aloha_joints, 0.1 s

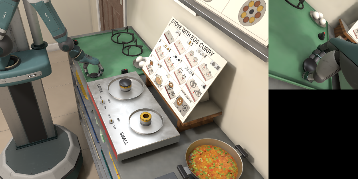R joints -76 21 140 -19 0, 145 416 19, 0 2 -100, 24 97 2, 41, tips 15 18 124, 22 73 125, 4 74 125. Torso joints 611. Base. Camera 1341 178 887, -72 29 -63, 37 93 0
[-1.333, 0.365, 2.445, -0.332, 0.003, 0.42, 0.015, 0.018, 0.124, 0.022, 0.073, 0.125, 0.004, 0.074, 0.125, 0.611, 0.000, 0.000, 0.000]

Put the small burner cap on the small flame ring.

[-1.334, 0.348, 2.447, -0.319, 0.003, 0.27, 0.016, 0.028, 0.123, 0.021, 0.067, 0.124, 0.004, 0.069, 0.124, 0.611, 0.000, 0.000, 0.000]
